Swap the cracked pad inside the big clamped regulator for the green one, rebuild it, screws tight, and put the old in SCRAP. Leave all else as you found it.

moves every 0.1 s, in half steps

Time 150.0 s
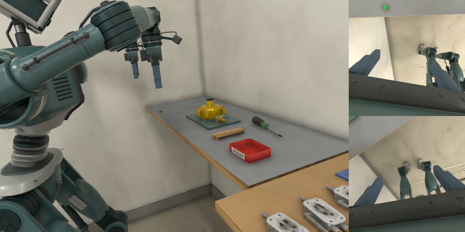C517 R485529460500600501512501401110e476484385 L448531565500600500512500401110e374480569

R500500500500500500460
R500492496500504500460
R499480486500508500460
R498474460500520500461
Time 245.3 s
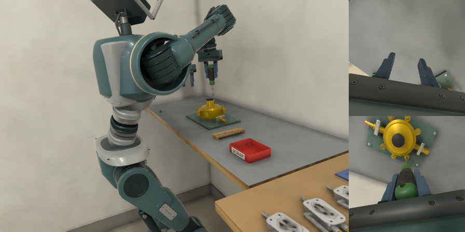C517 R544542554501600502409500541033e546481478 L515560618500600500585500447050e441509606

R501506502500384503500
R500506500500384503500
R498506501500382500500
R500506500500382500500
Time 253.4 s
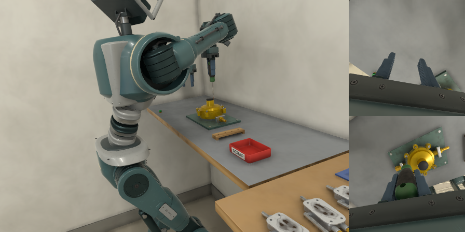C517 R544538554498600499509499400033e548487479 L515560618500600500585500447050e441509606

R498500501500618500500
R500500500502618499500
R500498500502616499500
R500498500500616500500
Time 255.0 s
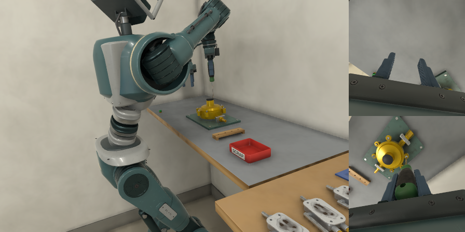C517 R544538554502600500525499597033e541474479 L515560618500600500585500447050e441509606

hold
R500500500499504498500
hold
R500500500500500500500
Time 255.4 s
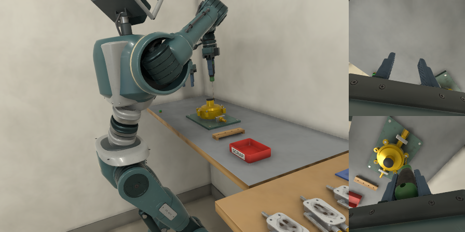C517 R544538554502600500536499593033e539474479 L515560618500600500585500447050e441509606

R500502500
R500510500
R499520498
R499524498
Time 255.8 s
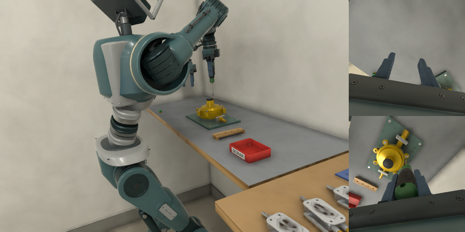C517 R544540554502600500536499593033e540474479 L515560618500600500585500447050e441509606

R500520500500492500500
R501510502500452500500
R501508502500410500500
R501508502500388500500
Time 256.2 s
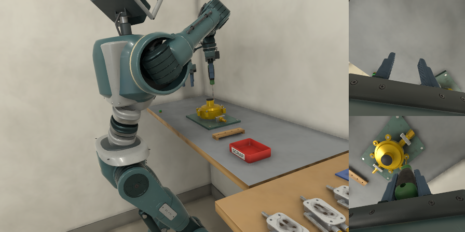C517 R544542554502600500503500600033e542477479 L515560618500600500585500447050e441509606

R501508502500384500500
R501508502500384500500
R500506500500384500500
R500506500500384500500
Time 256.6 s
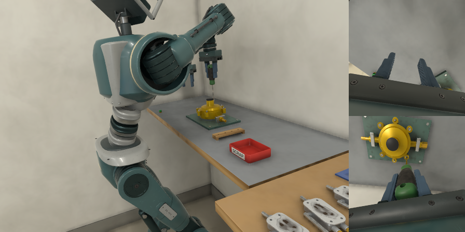C517 R544542554501600501434500575033e545481478 L515560618500600500585500447050e441509606

R500506500501384502500
R501506502500386503500
R501506502500384500500
R498506501500384500500
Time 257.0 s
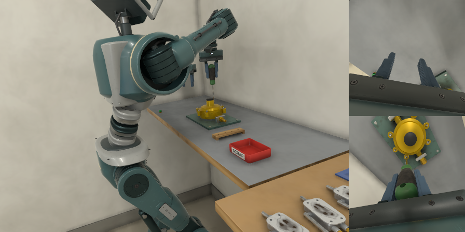C517 R544542554499600502401500489033e548485478 L515560618500600500585500447050e441509606

R500506500500384500500e506512501
R500506500500384500500
R500506500498384501500
R500506500498384501500
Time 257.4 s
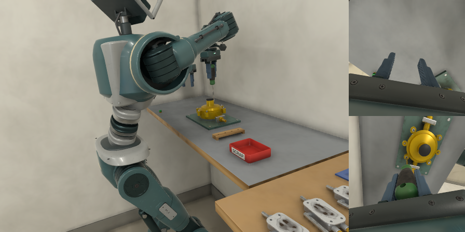C517 R544542554499600500443500418033e548487478 L515560618500600500585500447050e441509606

R500506500498384501500
R500506500500384500500
R502506499498384501500
R502506499498384501500
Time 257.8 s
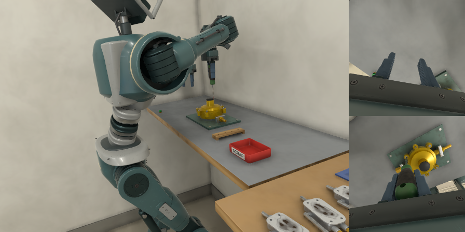C517 R544542554499600499525499403033e549490479 L515560618500600500585500447050e441509606

R500506500498384501500
R500506500500384500500
R500506500500392500500
R503506500498432501500
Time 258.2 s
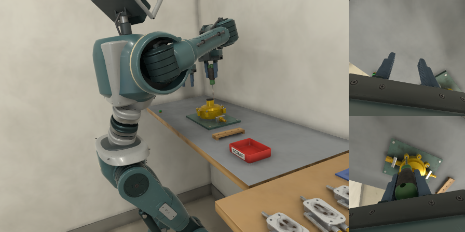C517 R544542554500600498588499453033e549492479 L515560618500600500585500447050e441509606

R501506502498474501500
R500506500500494500500
hold
hold
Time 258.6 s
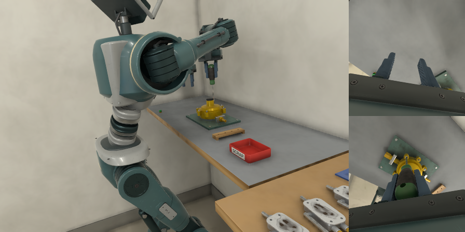C517 R544542554500600498593499464033e549492480 L515560618500600500585500447050e441509606

R501494502500488500500
R501484502500486500500
R500484500500532500500
R499492498500586500500e496484498
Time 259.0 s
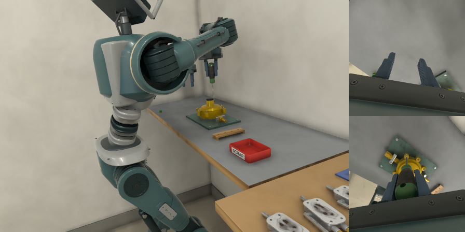C517 R544540554500600498591499460033e549491480 L515560618500600500585500447050e441509606

R500498500500612500500
R500500500500618500500
R498500501502616499500
R500500500502616499500
